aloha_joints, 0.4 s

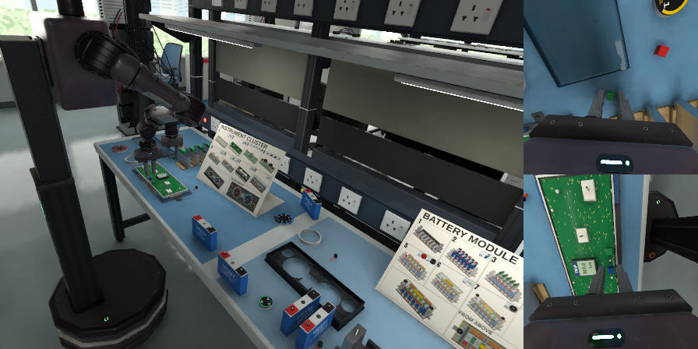R joints 55 13 -107 98 -69 -38 82, 254 3 68, 0 0 -100, -100 -1 0, 20. L joints 60 32 -104 70 -53 -14 16, 460 203 15, 0 0 -100, 94 -34 0, 23. Torso joints 855. Base. Camera -195 -1204 764, 61 63 -48, 75 -65 9
[1.045, 0.567, -1.807, 1.223, -0.928, -0.240, 0.286, 0.21, 0.956, 0.225, -1.868, 1.708, -1.204, -0.655, 1.438, 0.19, 0.855, 0.000, 0.000, 0.000]

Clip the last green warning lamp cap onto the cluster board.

[1.045, 0.565, -1.809, 1.228, -0.928, -0.254, 0.292, 0.00, 0.956, 0.224, -1.867, 1.707, -1.206, -0.654, 1.439, 0.19, 0.855, 0.000, 0.000, 0.000]
